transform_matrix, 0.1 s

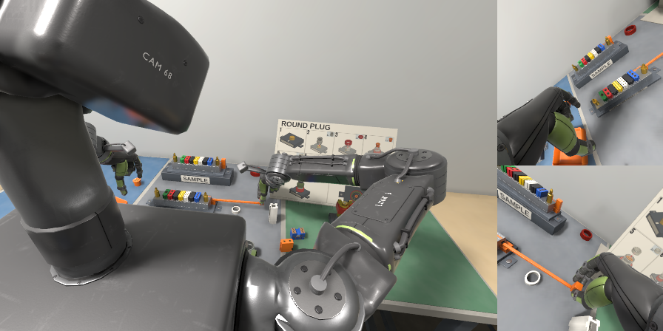R 531 -141 938, -1 13 -99, 100 8 0, 11, tips 15 34 125, 24 60 125, 6 60 126, -10 41 61, -22 40 55. L 428 252 1036, 1 -1 -100, -100 0 -1, 47, tips 15 -4 124, 15 -89 126, 7 -44 74, -10 -41 66, -21 -39 59. Base. Camera -110 -164 1463, 85 10 -52, 13 -99 2
right matrix: -0.078 0.997 -0.007 0.531 0.989 0.078 0.126 -0.141 0.126 0.003 -0.992 0.938; gripper: 0.011; thumb: 0.015 0.034 0.125; index: 0.024 0.060 0.125; middle: 0.006 0.060 0.126; ring: -0.010 0.041 0.061; little: -0.022 0.040 0.055
left matrix: -0.001 -1.000 0.008 0.428 -1.000 0.000 -0.006 0.252 0.006 -0.008 -1.000 1.036; gripper: 0.047; thumb: 0.015 -0.004 0.124; index: 0.015 -0.089 0.126; middle: 0.007 -0.044 0.074; ring: -0.010 -0.041 0.066; little: -0.021 -0.039 0.059
base: 0.000 0.000 0.000

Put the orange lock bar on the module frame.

right matrix: -0.076 0.997 -0.007 0.532 0.989 0.076 0.127 -0.141 0.127 0.002 -0.992 0.935; gripper: 0.000; thumb: 0.015 0.039 0.123; index: 0.023 0.058 0.125; middle: 0.006 0.058 0.125; little: -0.021 0.040 0.056
left matrix: -0.001 -1.000 0.009 0.428 -1.000 0.000 -0.005 0.252 0.005 -0.009 -1.000 1.036; middle: 0.007 -0.043 0.074; ring: -0.010 -0.040 0.065
